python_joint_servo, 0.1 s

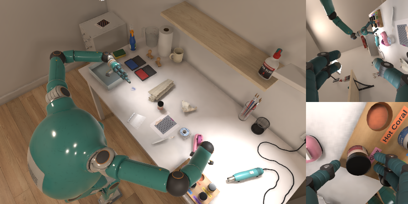R joints 123 90 -123 91 -64 65 -17, 475 -440 61, -10 9 -99, -86 -50 4, 59, tips 0 -38 145, 12 37 146, -12 37 147. L joints 59 86 -43 102 0 60 57, 468 174 256, -1 -100 -2, 38 1 -92, 57, tips 0 37 145, 12 -36 147, -12 -37 146. Torso joints 401. Base. Camera 7 -601 1305, 38 42 -82, 77 -64 3
right.servo_j([2.140, 1.574, -2.141, 1.583, -1.113, 1.137, -0.299])
right.gripper.move(0.059)
right.move_thumb(0.000, -0.038, 0.145)
right.move_index(0.012, 0.037, 0.146)
right.move_middle(-0.012, 0.037, 0.147)
left.servo_j([1.038, 1.501, -0.750, 1.775, 0.000, 1.043, 0.996])
left.gripper.move(0.057)
left.move_thumb(0.000, 0.037, 0.145)
left.move_index(0.012, -0.036, 0.147)
left.move_middle(-0.012, -0.037, 0.146)
torso.move(0.401)
base.move(0.000, 0.000, 0.000)

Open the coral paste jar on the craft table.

right.servo_j([2.140, 1.573, -2.141, 1.582, -1.112, 1.137, -0.300])
right.gripper.move(0.060)
right.move_thumb(0.000, -0.039, 0.145)
right.move_index(0.012, 0.038, 0.146)
right.move_middle(-0.012, 0.038, 0.147)
left.servo_j([1.132, 1.444, -0.764, 1.729, -0.177, 1.062, 0.920])
left.move_thumb(0.000, 0.038, 0.145)
left.move_index(0.012, -0.037, 0.147)
